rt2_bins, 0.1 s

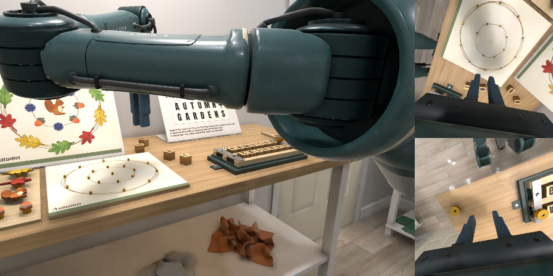R 379 -220 60, 0 1 -100, 9 100 1, 38. L 464 302 119, -1 -2 -100, 95 30 -1, 18. Base. Camera -133 480 234, 83 -49 -25, -51 -86 2

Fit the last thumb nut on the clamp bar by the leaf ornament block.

0 123 113 125 128 127 163 167 128 128 128 128 128 128 214 128 128 128
